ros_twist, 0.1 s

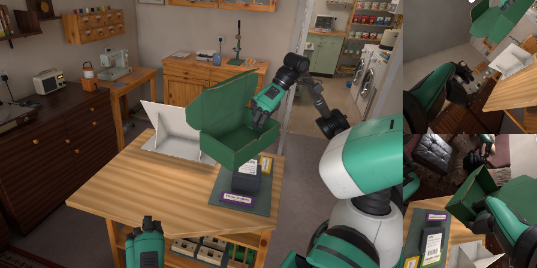R 423 -147 382, 28 -17 -94, 5 99 -16, 4, tips 15 41 124, 23 60 123, 6 59 125, -10 43 56, -22 42 51. L 401 358 272, 74 -37 -56, -39 45 -81, 30, tips 14 -24 124, 24 -69 125, 6 -69 125, -10 -40 66, -21 -39 60. Base. Camera 42 596 791, 57 -65 -49, -74 -67 3

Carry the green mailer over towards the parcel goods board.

right_twist: {linear: {x: 0.000, y: 0.000, z: 0.000}, angular: {x: 0.00, y: 0.00, z: 0.00}}
right_gripper: {position: 0.000}
right_thumb: {thumb_x: 0.000, thumb_y: 0.000, thumb_z: 0.000}
right_index: {index_x: 0.000, index_y: 0.000, index_z: 0.000}
right_middle: {middle_x: 0.000, middle_y: 0.000, middle_z: 0.000}
right_ring: {ring_x: 0.000, ring_y: 0.000, ring_z: 0.000}
right_little: {little_x: 0.000, little_y: 0.000, little_z: 0.000}
left_twist: {linear: {x: 0.004, y: 0.004, z: -0.003}, angular: {x: 0.00, y: 0.00, z: 0.00}}
left_gripper: {position: 0.030}
left_thumb: {thumb_x: 0.000, thumb_y: 0.000, thumb_z: 0.000}
left_index: {index_x: 0.000, index_y: 0.000, index_z: 0.000}
left_middle: {middle_x: 0.000, middle_y: 0.000, middle_z: 0.000}
left_ring: {ring_x: 0.000, ring_y: 0.000, ring_z: 0.000}
left_little: {little_x: 0.000, little_y: 0.000, little_z: 0.000}
cmd_vel: {linear: {x: 0.160, y: 0.121}, angular: {z: -0.05}}
